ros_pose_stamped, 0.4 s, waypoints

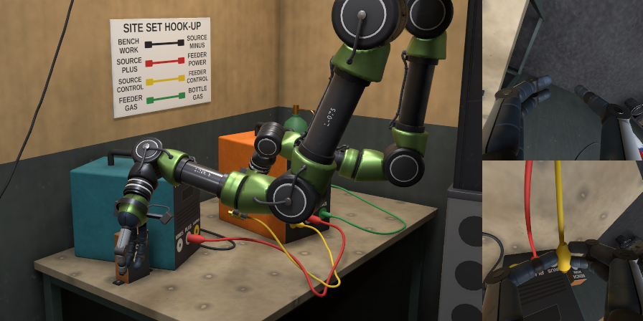R 510 -72 151, 20 42 -88, -43 85 31, 12, tips 0 -14 126, 12 15 130, -12 16 129. L 545 363 173, 5 17 -98, -28 95 15, 35, tips 0 26 145, 12 -25 146, -12 -26 147. Base. Camera -267 1376 712, 46 -86 -24, -88 -47 0
right_pose: {position: {x: 0.5104, y: -0.0722, z: 0.1514}, orientation: {x: -0.197, y: 0.950, z: 0.193, w: 0.146}}
right_gripper: {position: 0.0119}
right_thumb: {thumb_x: 0.0000, thumb_y: -0.0137, thumb_z: 0.1258}
right_index: {index_x: 0.0115, index_y: 0.0150, index_z: 0.1297}
right_middle: {middle_x: -0.0115, middle_y: 0.0156, middle_z: 0.1294}
left_pose: {position: {x: 0.5448, y: 0.3629, z: 0.1727}, orientation: {x: -0.140, y: 0.986, z: 0.081, w: 0.037}}
left_gripper: {position: 0.0346}
left_thumb: {thumb_x: 0.0000, thumb_y: 0.0263, thumb_z: 0.1451}
left_index: {index_x: 0.0115, index_y: -0.0252, index_z: 0.1465}
left_middle: {middle_x: -0.0115, middle_y: -0.0255, middle_z: 0.1465}
base: {forward: 0.0000, left: 0.0000, turn_left: 0.000}

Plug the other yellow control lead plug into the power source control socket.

right_pose: {position: {x: 0.5837, y: -0.1420, z: 0.1113}, orientation: {x: -0.107, y: 0.961, z: 0.236, w: 0.101}}
right_gripper: {position: 0.0005}
right_thumb: {thumb_x: 0.0000, thumb_y: -0.0007, thumb_z: 0.1188}
right_index: {index_x: 0.0115, index_y: 0.0010, index_z: 0.1207}
right_middle: {middle_x: -0.0115, middle_y: 0.0018, middle_z: 0.1215}
left_gripper: {position: 0.0343}
left_index: {index_x: 0.0115, index_y: -0.0251, index_z: 0.1465}
left_middle: {middle_x: -0.0115, middle_y: -0.0248, middle_z: 0.1468}
base: {forward: -0.0002, left: 0.0001, turn_left: 0.000}
